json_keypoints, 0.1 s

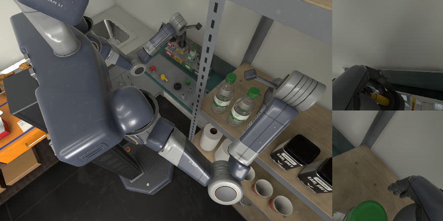R 493 -356 1230, 0 0 -100, 94 34 0, 96, tips 15 -12 123, 21 106 124, 4 106 125, -13 107 122, -28 104 102. L 595 249 1043, 0 -1 -100, -65 -76 1, 47, tips 15 -16 124, 24 -78 125, 6 -78 125, -10 -40 63, -21 -39 56. Base. Camera 59 -432 1744, 23 43 -87, 82 -57 -7
{"right": {"points": [493.6, -356.1, 1350.1, 438.5, -375.8, 1230.3, 547.7, -336.7, 1229.8], "thumb": [14.9, -12.0, 123.1], "index": [21.1, 105.6, 124.2], "middle": [3.9, 106.3, 125.3], "ring": [-12.6, 106.7, 121.6], "little": [-28.1, 104.4, 102.2]}, "left": {"points": [594.8, 250.6, 1163.1, 573.3, 223.7, 1043.4, 617.1, 274.3, 1042.8], "thumb": [15.0, -15.7, 124.2], "index": [23.5, -77.8, 125.2], "middle": [6.2, -77.5, 125.2], "ring": [-9.9, -40.2, 62.5], "little": [-21.4, -39.3, 56.4]}, "base": [0.0, 0.0, 0.000]}

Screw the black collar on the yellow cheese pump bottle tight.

{"right": {"points": [493.6, -356.0, 1350.0, 438.4, -375.6, 1230.3, 547.7, -336.7, 1229.8]}, "left": {"points": [595.7, 248.5, 1163.5, 585.5, 216.3, 1043.6, 605.6, 280.4, 1043.4], "thumb": [14.8, -15.8, 124.2], "index": [23.5, -77.7, 125.2], "middle": [6.2, -76.9, 125.1], "ring": [-9.9, -40.2, 64.5], "little": [-20.9, -39.3, 57.8]}, "base": [0.1, 0.0, 0.000]}
